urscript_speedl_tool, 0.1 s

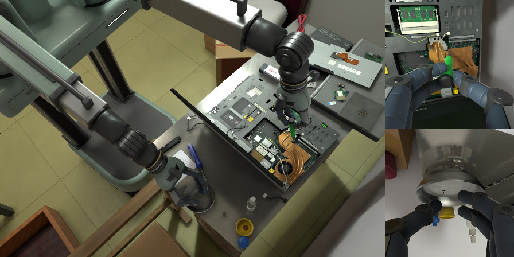R -60 792 220, 61 71 -36, 50 1 87, 20, tips 0 -19 146, 12 18 147, -12 18 147. L 206 692 386, 17 98 -13, 58 -21 -79, 6, tips 0 11 145, 12 -11 146, -12 -14 146. Camera 828, -8 87 48, 100 10 0

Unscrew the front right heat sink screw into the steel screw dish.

speedl(in_tool([0.000, 0.000, 0.000, 0.00, 0.00, 0.00]), a=5) # right
rq_move(214) # right
set_thumb([0.000, 0.000, 0.000]) # right
set_index([0.000, 0.000, 0.000]) # right
set_middle([0.000, 0.000, 0.000]) # right
speedl(in_tool([0.000, 0.000, 0.000, 0.00, 0.00, 0.00]), a=5) # left
rq_move(255) # left
set_thumb([0.000, 0.000, 0.000]) # left
set_index([0.000, 0.000, 0.000]) # left
set_middle([0.000, 0.000, 0.000]) # left
